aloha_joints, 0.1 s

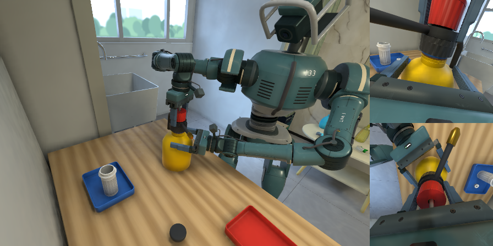R joints 63 89 -50 132 -82 100 -33, 303 -351 216, 0 -1 -100, 97 -23 1, 59. L joints 64 -13 -110 78 -72 -23 -39, 303 -350 137, 9 -100 1, -100 -9 0, 110. Torso joints 433. Base. Camera 851 -161 534, -83 -25 -50, -33 94 7
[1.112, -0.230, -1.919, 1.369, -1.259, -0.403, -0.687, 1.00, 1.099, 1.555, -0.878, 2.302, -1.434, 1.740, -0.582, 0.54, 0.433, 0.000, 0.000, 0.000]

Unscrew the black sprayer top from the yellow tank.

[1.115, -0.230, -1.921, 1.371, -1.237, -0.397, -0.701, 1.00, 1.096, 1.554, -0.875, 2.299, -1.435, 1.742, -0.479, 0.45, 0.433, 0.000, 0.000, 0.000]
